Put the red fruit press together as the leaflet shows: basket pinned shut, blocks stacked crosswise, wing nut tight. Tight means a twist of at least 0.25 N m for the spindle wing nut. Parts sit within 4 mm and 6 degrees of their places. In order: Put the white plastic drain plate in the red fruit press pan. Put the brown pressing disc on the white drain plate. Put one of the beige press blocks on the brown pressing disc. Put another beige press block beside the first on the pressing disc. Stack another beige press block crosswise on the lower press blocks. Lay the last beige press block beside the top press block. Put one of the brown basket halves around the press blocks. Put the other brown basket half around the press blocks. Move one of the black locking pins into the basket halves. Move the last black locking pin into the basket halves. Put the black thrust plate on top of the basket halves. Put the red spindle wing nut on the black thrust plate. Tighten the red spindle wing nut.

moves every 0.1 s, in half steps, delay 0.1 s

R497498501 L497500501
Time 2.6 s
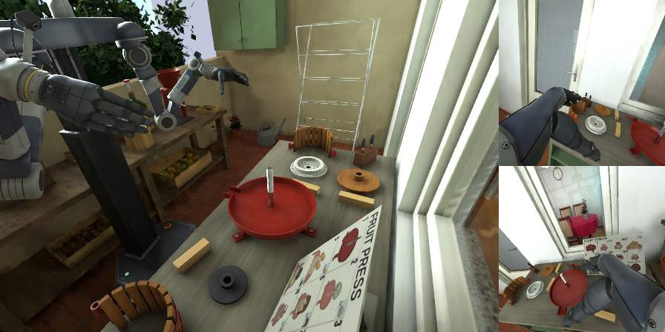C532 R435534364551562560577499436096t515488623i521606624m504606625r487607622l472604602e350570363 L476560513535556425407530479096t515512623i521394624m504394625r487393622l472396602e386595522

hold
L501496496503502499500
L503492491505504497500
L508490484509504497500
L510486476513506494500e514496520
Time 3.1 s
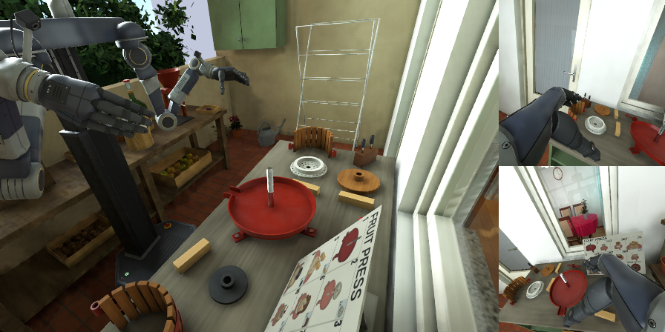C532 R435534364551562560577499436096t515488623i521606624m504606625r487607622l472604602e350570363 L477559511534559427407532483096t515512623i521394624m504394625r487393622l472396602e388594523

L510482470515508492500e516494527
L510482465520510492500e522492529
L510482459524512491500e525490532
L508486456527512490500e526490536
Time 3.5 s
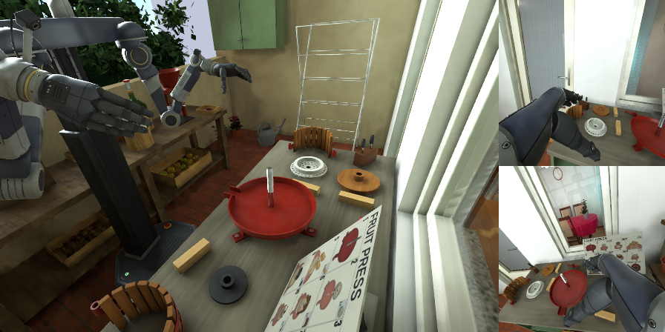C532 R435534364551562560577499436096t515488623i521606624m504606625r487607622l472604602e350570363 L480556504533566432408538493096t515512623i521394624m504394625r487393622l472396602e391594527

L506490456529512489500e527488539
L505494455532512487500e526484542
L500500456534512488500e525480546
L496508461535514491500e524478548
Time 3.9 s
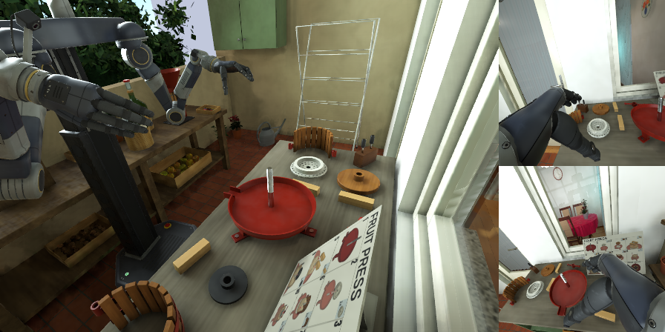C532 R435534364551562560577499436096t515488623i521606624m504606625r487607622l472604602e350570363 L481555495533577446412546511096t515512623i521394624m504394625r487393622l472396602e396591536

L493514464535514491500e522476547
L492522468535512491500e518476548
L490528473534512492500e514474545
L487530481532512494500e511474542
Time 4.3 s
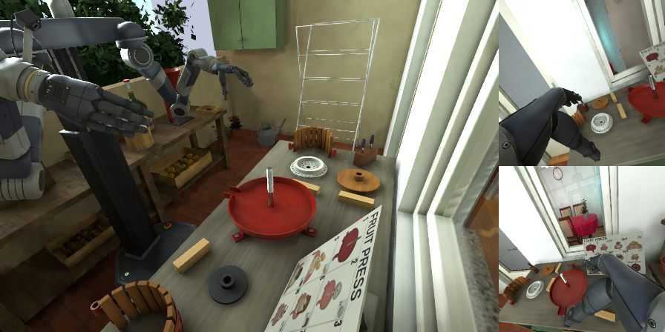C532 R435534364550562560577499436096t515488623i521606624m504606625r487607622l472604602e350570363 L480560487534588467418545535096t515512623i521394624m504394625r487393622l472396602e402584548

L485530487530510493500e508476539
L486530491525508496500e507478536
L489528494520508496500e507480530
L491524497516506497500e503484522
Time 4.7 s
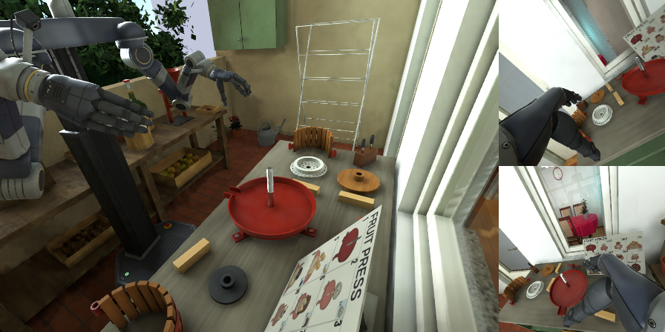C532 R435534364551562560577499436096t515488623i521606624m504606625r487607622l472604602e350570363 L478566485536591481422541547096t515512623i521394624m504394625r487393622l472396602e403581555

L492516499513504498500e503486516
L494510500e503490509
L496504501e503496505
L497500501500500500500e502500501
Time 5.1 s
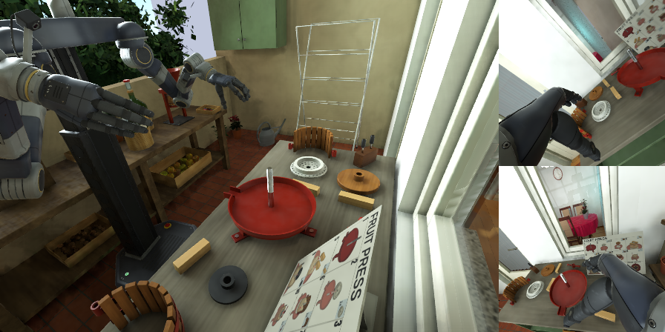C532 R435534364550562560577499436096t515488623i521606624m504606625r487607622l472604602e350570363 L477570485537592487423538552096t515512623i521394624m504394625r487393622l472396602e403578559

Le503500499
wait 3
L497498503
hold
hold
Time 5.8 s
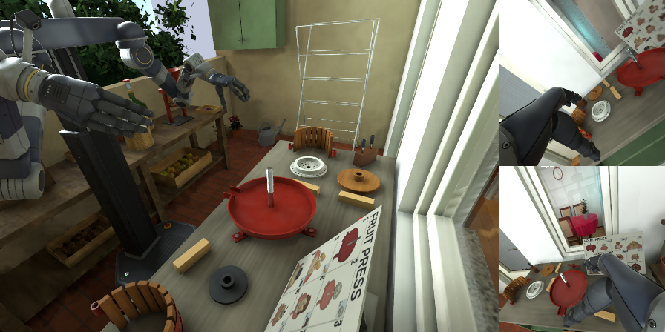C532 R435534364551562560577499436096t515488623i521606624m504606625r487607622l472604602e350570363 L477570485537592487423538552096t515512623i521394624m504394625r487393622l472396602e403578559

hold
B501500499
B507501493
B517502485
B528502476
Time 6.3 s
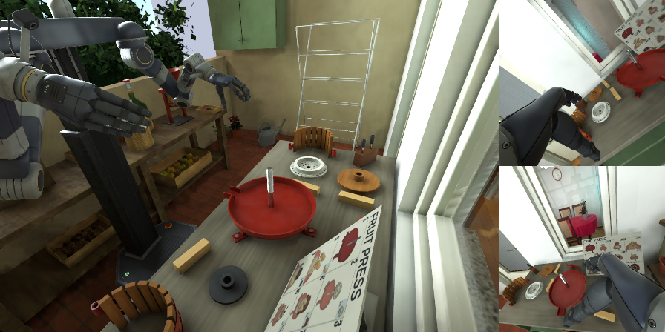C532 R435534363552562559576499435096t515488623i521606624m504606625r487607622l472604602e351570363 L478569483537592487424538553096t515512623i521394624m504394625r487393622l472396602e405578558

R509504499 B537502468
B544503461
B549504456
B553503453
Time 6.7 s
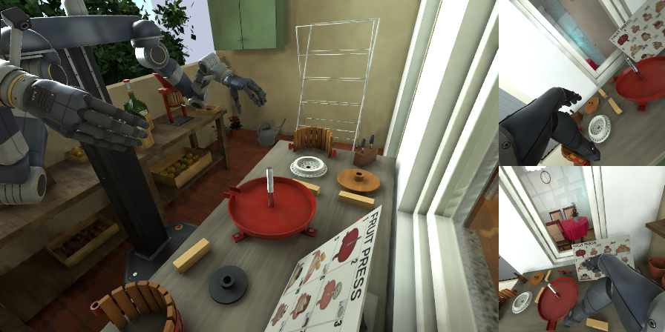C532 R440534349557562553569499427096t515488623i521606624m504606625r487607622l472604602e355570358 L495570464535592483430538561096t515512623i521394624m504394625r487393622l472396602e427578547

B554503451
B554503451
B552503453
B548503458
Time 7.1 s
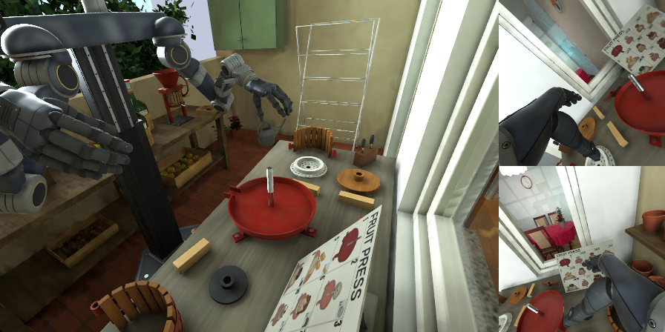C532 R443534328564562544557499418096t515488623i521606624m504606625r487607622l472604602e360570350 L514570434532592478440538570096t515512623i521394624m504394625r487393622l472396602e459578527

L495498503 B542503463
B534503469
B525502477
B516501486
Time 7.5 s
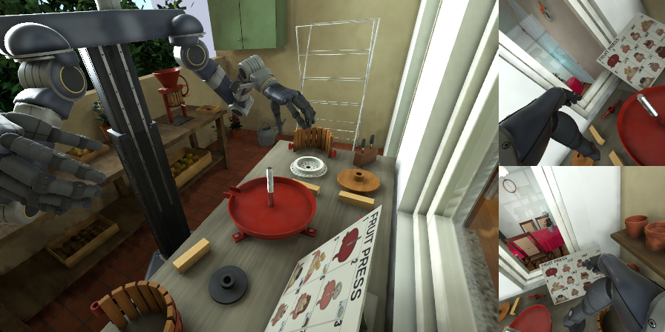C532 R443535313569562537548499413096t515488623i521606624m504606625r487607622l472604602e363570344 L526570411529592475447537576096t515512623i521394624m504394625r487393622l472396602e481578508

hold
hold
hold
hold
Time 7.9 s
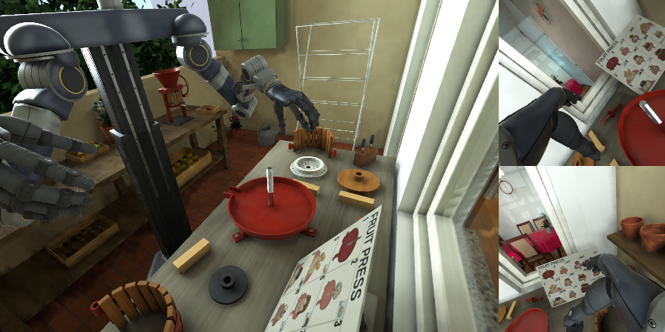C532 R442534311569562536547499412096t515488623i521606624m504606625r487607622l472604602e364571342 L526569408529592475449538577096t515512623i521394624m504394625r487393622l472396602e486578503

hold
hold
hold
hold
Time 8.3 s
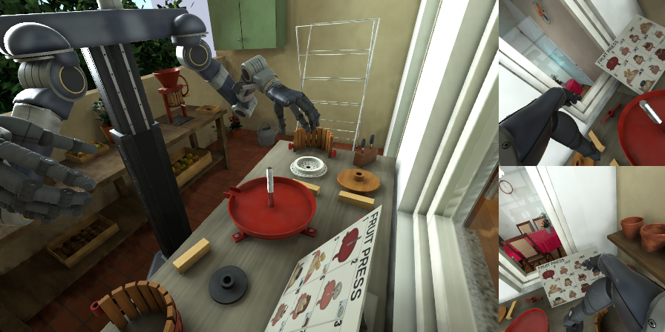C532 R443535311569562536547499412096t515488623i521606624m504606625r487607622l472604602e364570342 L527570407529592475449537577096t515512623i521394624m504394625r487393622l472396602e486578503

hold
hold
L504508514500504500500t500499500r500502500l500501501
L511520529501508503500t500493502i500504501m500502500r500505500l500503502
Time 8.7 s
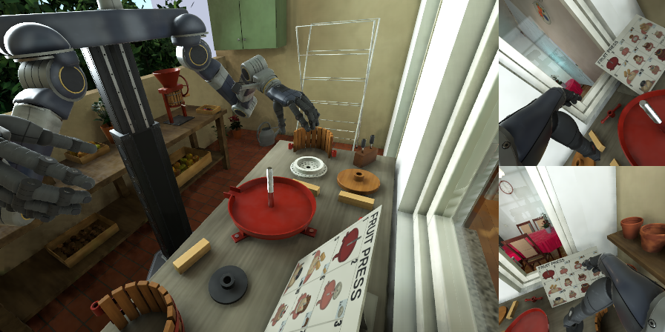C532 R443534311569562536547499412096t515488623i521606624m504606625r487607622l472604602e364570342 L527570408529592474450538578096t515512623i521394624m504394625r487394622l472396602e485578504

L516528541503512503500t500498501i500503501m500503500r500503500l500502501
L518532548503514503500t500490502i500503501r500505500l500504502
L516534552503516503500t500478502i500508502m500505500
L516536552503516503500t500496500i500505500m500505500r500505500l500503502
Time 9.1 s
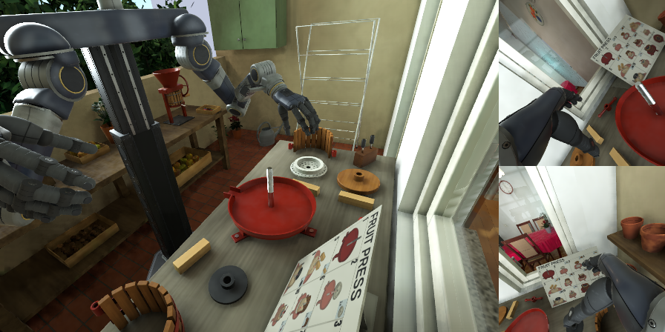C532 R443534311569562536547499412096t515488623i521606624m504606625r487607622l472604602e364570342 L530576416525593474456535583092t515505625i521398625m504397625r488399622l472402605e479578510

L519536551503514503500m500505500r500505500
L519536551503514503500t500508498i500500499m500505500r500505500l500503501
L519536551505516504500t500500499i500503500m500505500r500505500l500502501e488484530
L519534551505516504500t500497500i500505500m500505500r500505500l500502501e494484525
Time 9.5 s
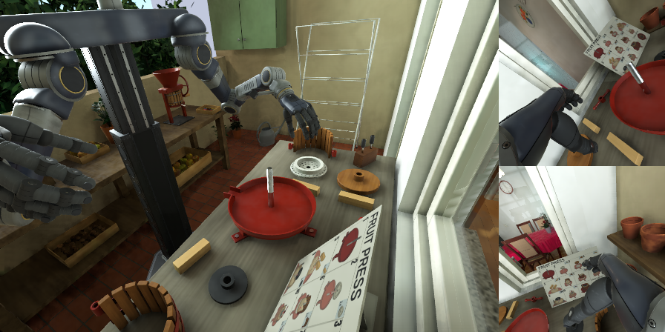C532 R443534311569562536547499412096t515488623i521606624m504606625r487607622l472604602e364570342 L534584427520594474465532588083t515501625i521403626m504404625r488405622l472405607e472577517

L519534551503516503500t500497500m500505500r500505500l500503501e494488519
L517536550503516503500t500496500i500504500m500505500r500505500l500504501
L517536550505514504500i500504500m500505500r500504500l500504501
L517534550505514504500t500493500i500504500m500505500r500505500l500506501
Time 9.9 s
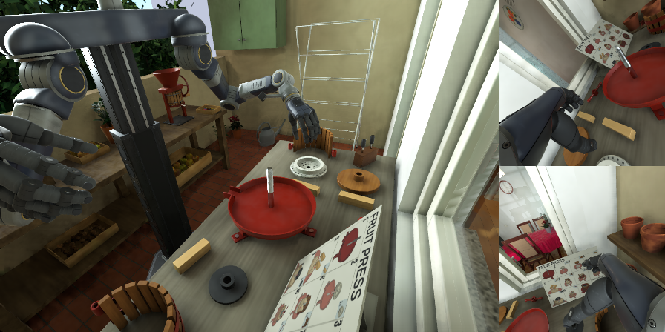C532 R443534311569562536547499412096t515488623i521606624m504606625r487607622l472604602e364570342 L538592438514596474475529592072t515497625i521409626m504410625r488412622l472409608e470575521

L519534551503516503500t500497500i500504500m500505500r500504500
L519536549504516501500t500493500i500504500m500505500r500505500l500506500
L518536548504514501500t500497500i500504500m500505500r500505500
L517534550505514504500t500493500i500508500m500505500r500505500l500505500
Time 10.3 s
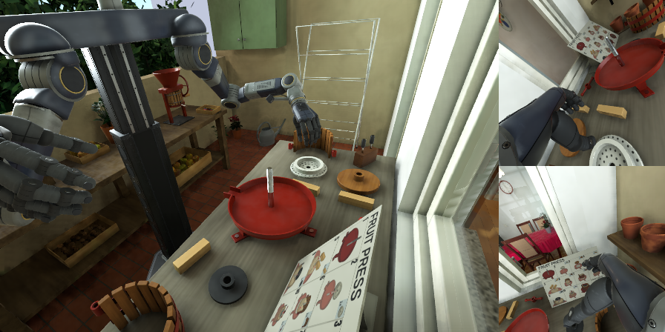C532 R443534311569562536547499412096t515488623i521606624m504606625r487607622l472604602e364570342 L543600448510596476485526596060t515491625i521415626m504416625r488417622l472417609e471573523

L517534550505516504500t500497500i500505500m500505500r500505500e523482508
L518536548503516503500t500493500i500505500m500505500r500505500l500506500e525480506
L518536548503514503500t500496500i500505500m500505500r500505500l500504500
L517534550505514504500t500493500i500505500m500505500r500505500l500505500
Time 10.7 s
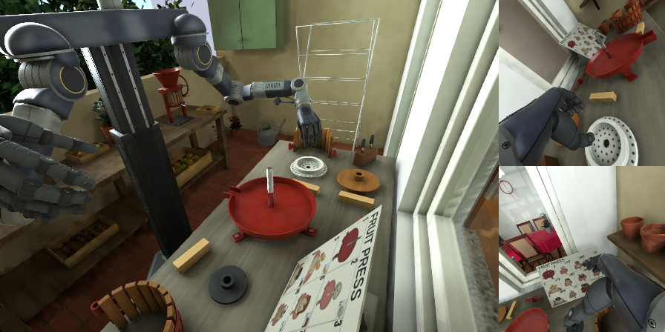C532 R443534311569562536547499412096t515488623i521606624m504606625r487607622l472604602e364570342 L547609460504597477497523597046t515484625i521422626m504423625r488424622l472423609e476569524

L517534550505516504500i500505500m500505500r500504500
L518534546503514503500t500496500i500506500m500505500r500505500l500504500
L514528539504512501500t500495500i500506500m500505500r500503500l500503500
L509522530504510501500t500492498i500504499m500502499r500502500
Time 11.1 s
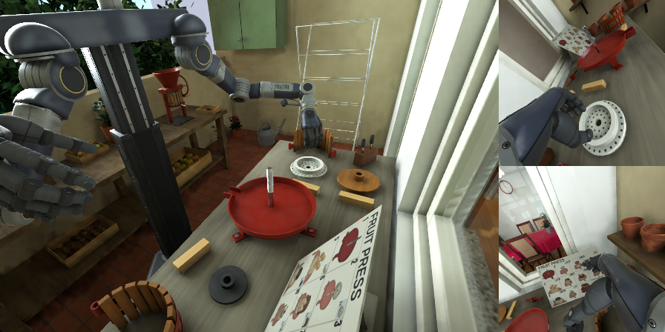C532 R443534311569562536547499412096t515488623i521606624m504606625r487607622l472604602e364570342 L551616470499598480507520598034t515478625i521430626m504430625r488430622l472428609e483566522

L506514521502506501500t500497500i500502500m500502500r500501500
L504506514t500493498i500505499m500502499l500501500
L500502506502502501500t501486496i500509498m500504499
Lt500501500i500499500m500500501
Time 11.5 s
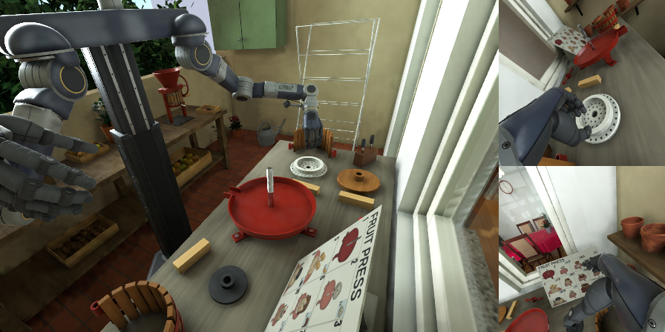C532 R443534311569562536547499412096t515488623i521606624m504606625r487607622l472604602e364570342 L552619473498598481509520598023t515471623i521434625m504432624r488431622l472429609e485565522

Lm500499501
hold
hold
L497514501
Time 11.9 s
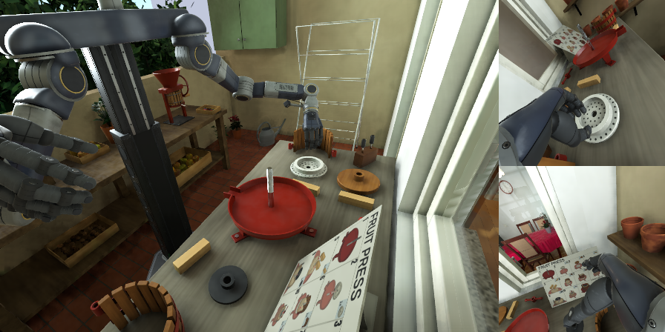C532 R443534311569562536547499412096t515488623i521606624m504606625r487607622l472604602e364570342 L552619473498598481510519598027t515474624i521432625m504432625r488431622l472429609e485565521

L497532501
L498546499499500497500e504508489
L500552500
L498546499
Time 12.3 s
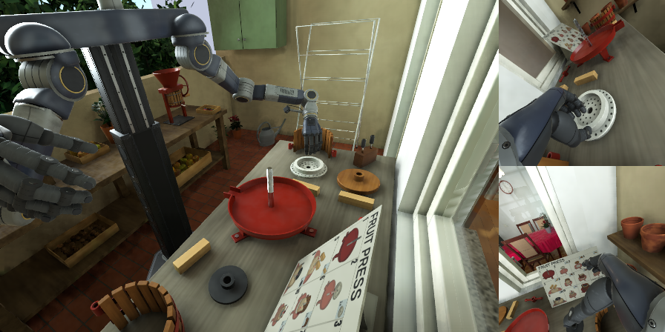C532 R443534311569562536547499412096t515488623i521606624m504606625r487607622l472604602e364570342 L552628473499598481510519598027t515474624i521432625m504432625r488431622l472429609e486567519

L498534499
L497520501
L497510501
L497504501
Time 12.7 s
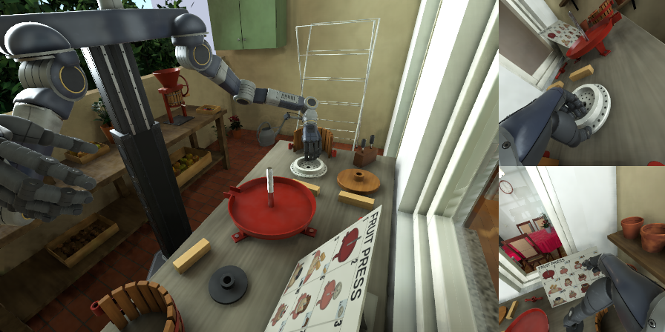C532 R443534311569562536547499412096t515488623i521606624m504606625r487607622l472604602e364570342 L552633473499598481510519598027t515474624i521432625m504432625r488431622l472429609e487568517

hold
hold
Lt500497500i500503500m500504500r500504500l500504500
Lt500501500i500504500m500505500r500505500l500505500
Li500504500m500505500r500505500l500505500
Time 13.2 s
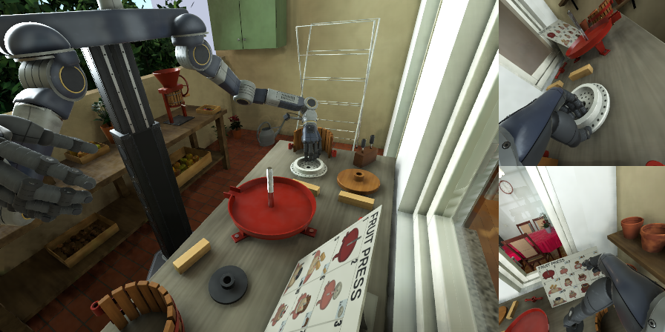C532 R443534311569562536547499412096t515488623i521606624m504606625r487607622l472604602e364570342 L552634473499598481510519598025t515474624i521434625m504435625r488433622l472432609e487568517

Li500504500m500505500r500499500l500505500
Li500504500m500505500l500505500
Lt500501500i500504500m500505500l500505500
Li500505500m500505500l501505500
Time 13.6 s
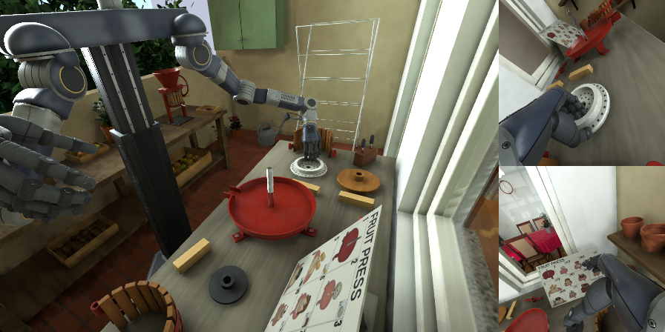C532 R443534311569562536547499412096t515488623i521606624m504606625r487607622l472604602e364570342 L552634473499598481510519598020t515475624i521439625m504441625r488432622l472439609e487568517

Li500505500m500505500l501505500
Li500505500m500500499l500505500
Li500505500m500499499l500505500
Lt500498500i500501499m500502499r500501500l500504500
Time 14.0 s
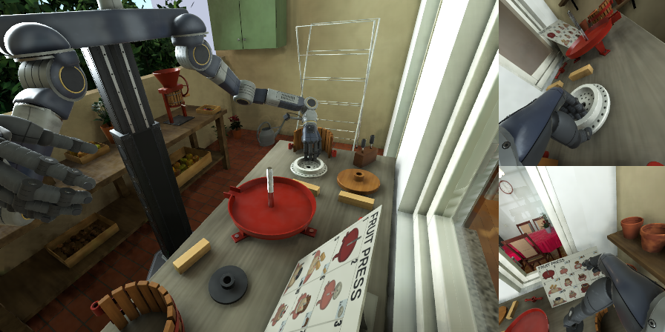C532 R443534311569562536547499412096t515488623i521606624m504606625r487607622l472604602e364570342 L552634473499598481510519598018t515476624i521444626m504442625r488432622l472445609e487568517

Lt501486497i500506497m500506498r500502499
Lt502474492i499513494m500509497r500504499
Lt504466487i499518492m500511495r500504499
Lt504468488r500504499
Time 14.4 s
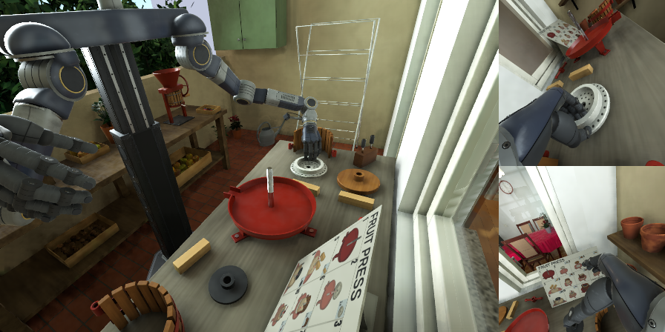C532 R443534311569562536547499412096t515488623i521606624m504606625r487607622l472604602e364570342 L552633474499598481510519598009t515469623i521445625m504445625r488434621l472447609e487568517

Lt503474490i498516493m501510496l500502500
Li497516493r500502500
Li498517493
Li499518492r500502500
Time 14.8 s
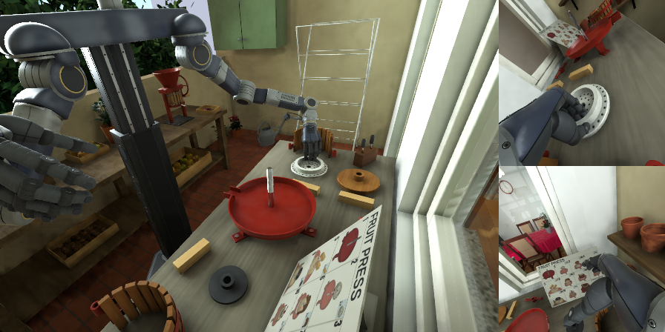C532 R443534311569562536547499412096t515488623i521606624m504606625r487607622l472604602e364570342 L552634474499598481510519598006t516466623i523446625m504446625r488437621l472449609e487568517

L498498499
L498484499
L499464497r500503499
L492440491
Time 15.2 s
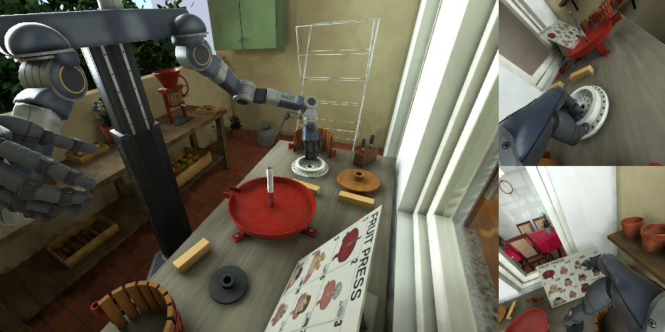C532 R443534311569562536547499412096t515488623i521606624m504606625r487607622l472604602e364570342 L552632473499598481510519598005t514466623i517446625m504446625r488438621l472449609e486568517

L486420480e487486525
L479408470497502501500i503520491r500501500e489484526
L475404462496504501500e493484521
L475402460496504501500e497484516
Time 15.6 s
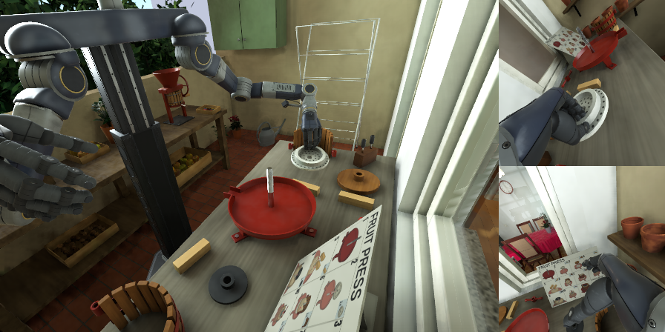C532 R443534311569562536547499412096t515488623i521606624m504606625r487607622l472604602e364570342 L549615468498598481511519597005t515465622i520444626m504446626r488440620l472449609e483566522

L475402460e504482514
L475404460497502501500e508480513
L474404459496504501500e514478509
L472410452496506501500e516480503
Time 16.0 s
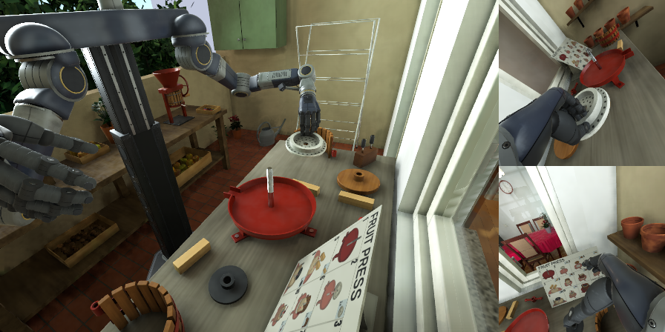C532 R443534311569562536547499412096t515488623i521606624m504606625r487607622l472604602e364570342 L544594459498598480513520597005t516465622i522445626m504446626r488440621l472449609e484562526

L466418444496506501500e519482500
L460434432496506501500e519488494
L453450421494506500500e521494488
L448468415493506502500e519504481
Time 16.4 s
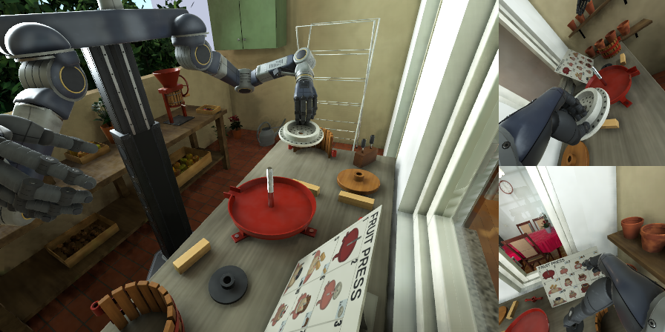C532 R443534311569562536547499412096t515488623i521606624m504606625r487607622l472604602e364570342 L536578446496597478518523596005t516465622i522445626m504446626r488440621l472449609e488558526

L447484413493506502500t502476490m500511494r500502500e522510473
L448494411494508500500e523512470
L446498410494508500500e524512466
L445502412496508501500e525512462
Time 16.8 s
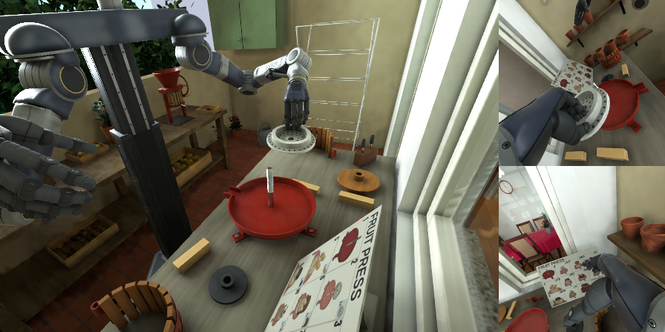C532 R443534311569562536547499412096t515488623i521606624m504606625r487607622l472604602e364570342 L525575426494597474523526594005t515466622i522445626m503446626r488441621l472449609e492559521

L446504414495508503500e527512458
L453502421493506502500m502511494r500502499e524510460
L458502431494504500500e521508463
L469502449496504501500
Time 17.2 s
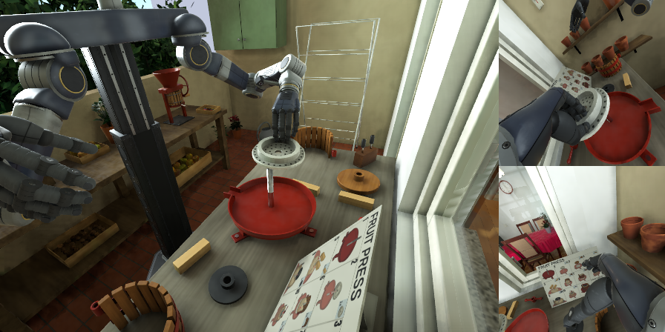C532 R443534311569562536547499412096t515488623i521606624m504606625r487607622l472604602e364570342 L514576408492596472527529592005t516466622i522445626m503446626r488441621l472449609e498561512

L476502465
L486500480498502499500
L491498490
L497498497496500499500
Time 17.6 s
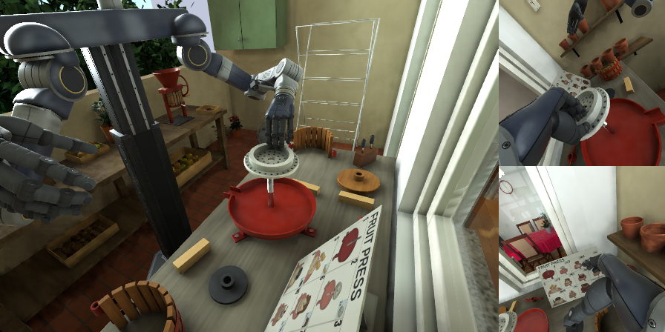C532 R443534311569562536547499412096t515488623i521606624m504606625r487607622l472604602e364570342 L510577400491595471529530591005t516466622i522445626m504446626r487441621l472449609e501562507

hold
hold
hold
hold
L494508504494500498500
